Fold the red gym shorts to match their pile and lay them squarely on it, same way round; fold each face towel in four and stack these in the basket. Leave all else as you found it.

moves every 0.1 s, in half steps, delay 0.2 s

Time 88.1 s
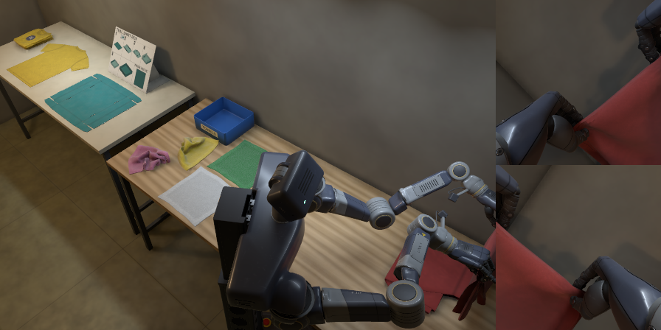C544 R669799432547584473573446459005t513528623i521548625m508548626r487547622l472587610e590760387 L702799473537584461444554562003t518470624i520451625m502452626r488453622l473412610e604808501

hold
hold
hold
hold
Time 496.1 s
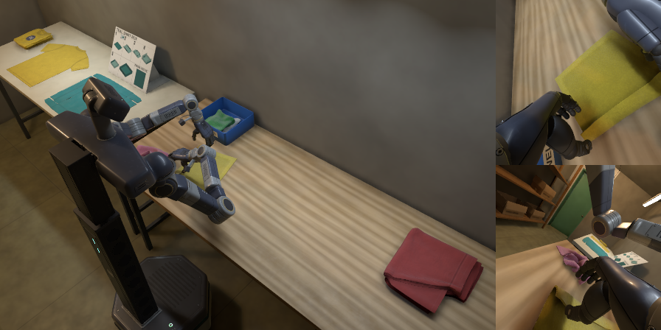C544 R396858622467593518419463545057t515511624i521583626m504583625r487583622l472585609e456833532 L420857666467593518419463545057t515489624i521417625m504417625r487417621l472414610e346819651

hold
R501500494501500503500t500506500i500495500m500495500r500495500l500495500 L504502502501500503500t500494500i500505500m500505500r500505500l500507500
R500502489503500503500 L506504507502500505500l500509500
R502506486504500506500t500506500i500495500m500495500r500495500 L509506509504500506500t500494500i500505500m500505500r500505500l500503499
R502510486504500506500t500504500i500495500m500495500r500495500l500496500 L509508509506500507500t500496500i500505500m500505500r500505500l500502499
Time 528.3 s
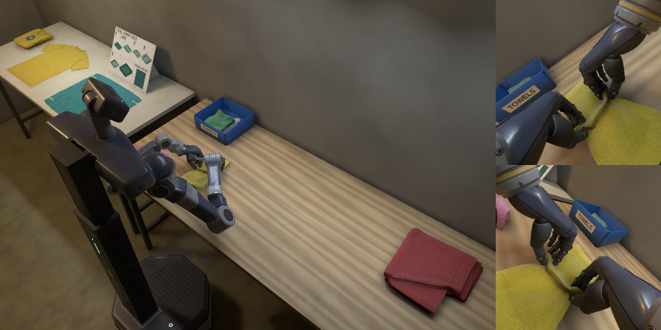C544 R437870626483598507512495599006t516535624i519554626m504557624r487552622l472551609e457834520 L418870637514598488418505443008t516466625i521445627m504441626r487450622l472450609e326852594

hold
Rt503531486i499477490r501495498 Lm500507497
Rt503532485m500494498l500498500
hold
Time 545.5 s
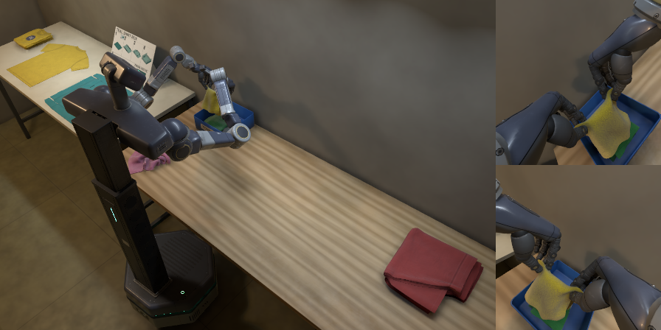C544 R449812706469593518550500587003t516536625i523553626m503555625r488545620l472549609e473803608 L432811722506599490413500451005t518464624i524446627m504443624r487451622l472450609e349810697

R501550492504500506500 L493552497508506506500e483524490
R501548492505500504500 L494550495508506506500
R495538487 L489540491
R487528479 L481530485504502502500
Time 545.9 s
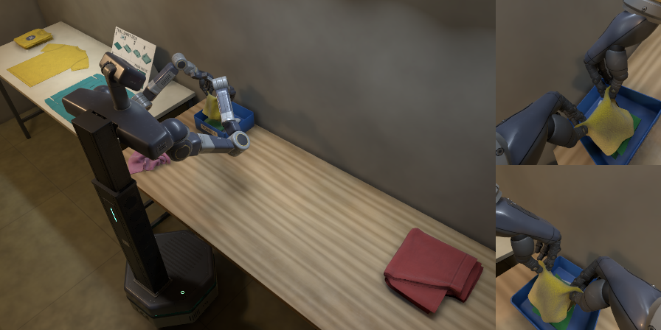C544 R448823706465592520550500587003t516536625i523553626m503555625r488545620l472549609e472812604 L431822721502600496411500455005t518464624i524446627m504443624r487452622l472450609e346816694

R482520472e500518480 L475524478
R477518468e501516478 L470522474
R479518469 L471520476
R484516473 L474520480
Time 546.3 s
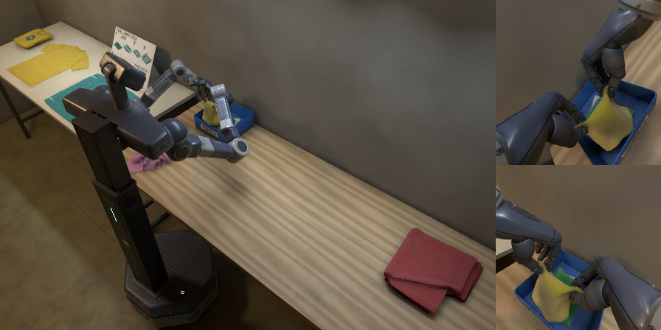C544 R444829701465591521550499587003t517536625i523553626m503555625r488545620l472549609e471816599 L427828717502600497410501456004t518464624i524446627m504443624r487452622l472450609e341822691

R489518480497500501500 L481520485499500502500
R495520487 L486520492
R500520491 L491522496499500502500
R501516494499500502500 L492520499498500504500
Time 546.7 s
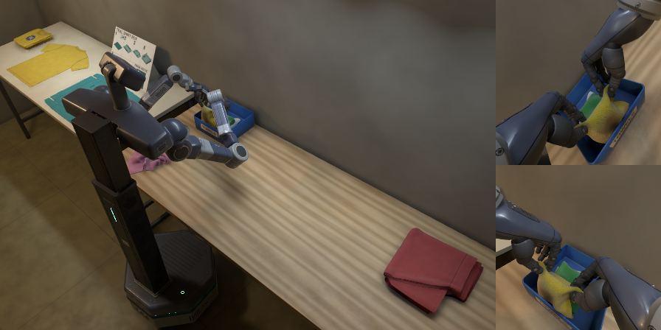C544 R441833697464591520550501587003t517536625i523553626m503555625r488545620l472549609e470820596 L424833713502600496410500456004t518464624i524446627m504443624r487452622l472450609e338827687

R502508495
R504502495 L496502500
hold
hold
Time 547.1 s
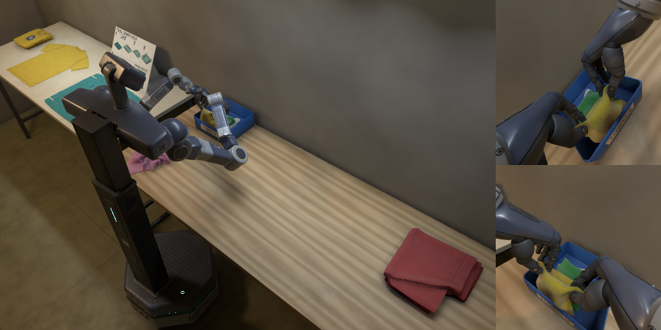C544 R440836697463591519550501587003t517536625i523553626m503555625r488545620l472549609e469822595 L423835712501600495410499456004t518464624i524446627m504443624r487452622l472450609e338828686

hold
R503488497 L495492502
R502480496 L495482502
R502474496499502497500 L495476502500498500500r500501500
R502472495 L496474500501498498500
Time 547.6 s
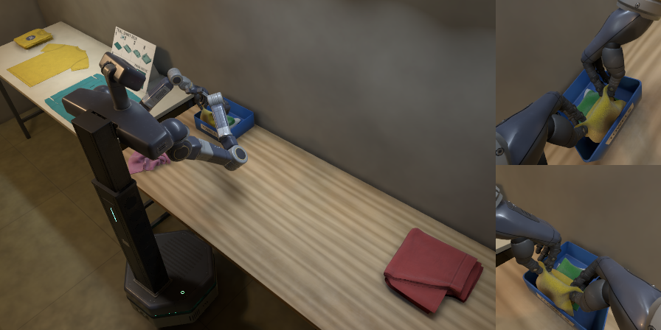C544 R440834697463591519550501587003t517536625i523553626m503555625r488545620l472549609e469821596 L423834712501600495410499456004t518464624i524446627m504443624r487452622l472450609e338827687

R502470495501500498500 L496472500
R502466496501500498500 L496468500500498500500
R502464496501500498500 L496466500
R501462494501500498500e513476510 L494464499499498497500
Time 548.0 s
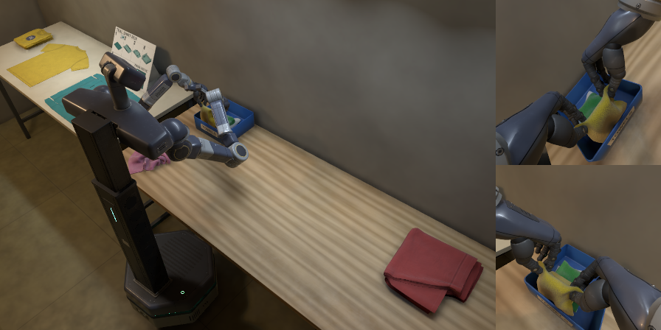C544 R440829696465592519550501587003t516536625i523553626m503555625r488545620l472549609e470818598 L423829712502600495410500456004t518464624i524445627m504443624r487452622l472450609e339824689

R497458492500500496500 L491460496497498497500e502480516
R494456489 L489458495496496498500
R489456484497502497500 L484458491496494498500
R487458479497502497500 L481460485495494498500
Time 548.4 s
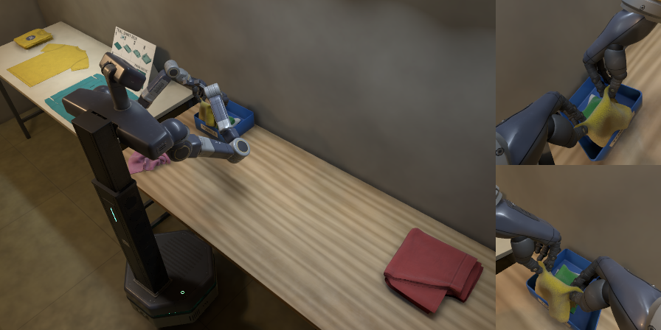C544 R440821696467592519550500587003t516535625i523553626m503555625r488545620l472549609e473813601 L422821711504600493411500454004t518464624i524446627m504443624r487452622l472450609e340821692

R484466477498500495500 L478468481495496498500
R481478474 L475480478496496498500
R476490470499500497500 L470492474496496498500
R474500464 L467500470496496498500t501469486
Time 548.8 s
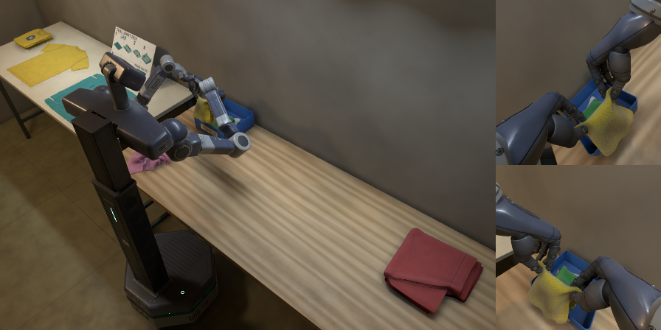C544 R436814692470594518550500587003t516535625i523553626m503555625r488545620l472549609e473809604 L419814708506599490413501451004t518464624i524445627m504443624r487452622l472450609e340820693

R475504467498500499500 L469504471
R480506471e500502496 L474506475497498501500
R485510480e501504492 L481512483499500502500i495523490m500508497
R493516486 L489516491
